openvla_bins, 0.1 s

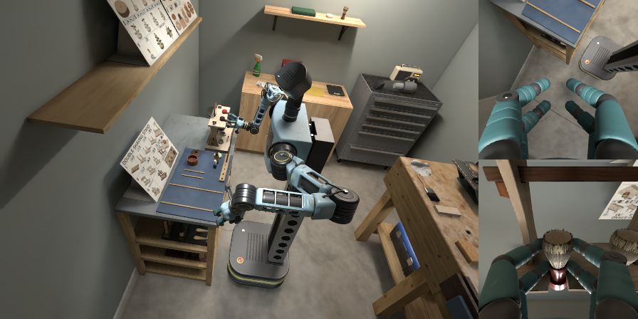R -102 -284 1765, -95 -29 -12, -11 67 -74, 32, tips 19 -24 131, 19 24 130, -19 19 130, -19 -20 130. L -51 221 961, -31 48 82, 90 -12 42, 21, tips 19 18 131, 19 -19 131, -19 -19 131, -19 18 131. Base. Camera 1155, 11 -73 -67

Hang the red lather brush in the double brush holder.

128 128 128 128 128 128 40 128 120 130 129 141 134 129 138 131 129 118 132 128 128 128 128 128 128 48 128 128 128 128 128 128 128 128 128 128 128 128 128 128 128
